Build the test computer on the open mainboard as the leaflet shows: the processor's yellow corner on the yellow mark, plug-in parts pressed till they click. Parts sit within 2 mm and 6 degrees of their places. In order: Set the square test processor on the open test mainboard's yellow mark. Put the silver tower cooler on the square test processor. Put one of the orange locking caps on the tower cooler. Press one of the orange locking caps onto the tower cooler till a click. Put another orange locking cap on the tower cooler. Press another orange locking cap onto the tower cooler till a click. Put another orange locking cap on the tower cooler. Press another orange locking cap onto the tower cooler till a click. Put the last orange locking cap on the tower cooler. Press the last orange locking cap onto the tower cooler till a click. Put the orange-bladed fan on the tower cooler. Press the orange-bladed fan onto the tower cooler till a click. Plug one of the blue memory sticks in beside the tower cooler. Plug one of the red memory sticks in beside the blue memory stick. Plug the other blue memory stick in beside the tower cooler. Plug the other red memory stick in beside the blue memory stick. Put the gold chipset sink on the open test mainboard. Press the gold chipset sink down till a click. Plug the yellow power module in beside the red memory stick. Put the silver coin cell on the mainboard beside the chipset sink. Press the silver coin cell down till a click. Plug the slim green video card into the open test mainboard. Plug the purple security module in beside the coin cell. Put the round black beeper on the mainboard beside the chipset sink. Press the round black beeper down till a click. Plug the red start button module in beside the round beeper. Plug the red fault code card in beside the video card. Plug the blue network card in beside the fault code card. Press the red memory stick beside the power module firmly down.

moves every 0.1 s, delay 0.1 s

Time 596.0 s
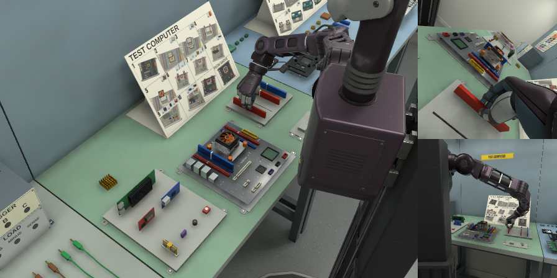C546 R536753534500600500439500421003t513531604i520546605m505546605r492533553l483533547e588678513

R500491499
R499483498r500500498l500500498
R498471496
R494462487
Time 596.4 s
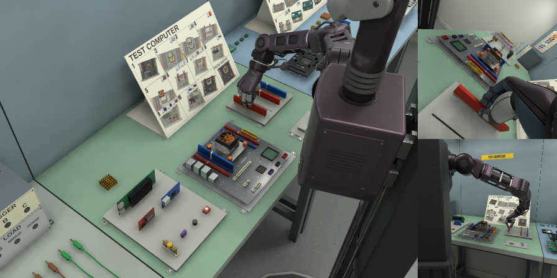C546 R536749534500600500439500421003t513531604i520546605m506546605r492533550l482533545e589674514

R487458474r500501498l500501499
R480462460
R474472448
R471483442
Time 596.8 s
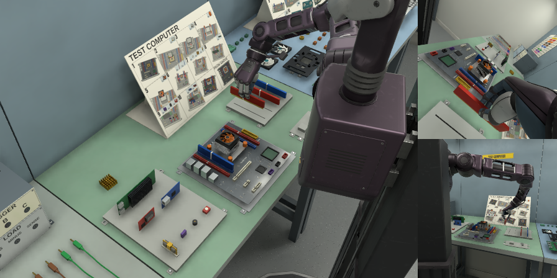C546 R531734525500600500439500421003t513531604i520546605m506546605r492534548l482534544e591654518

R470491441499500500500e506528497
R470497441e508556493
R468499442r500501499l500501499e497562491
R466501440
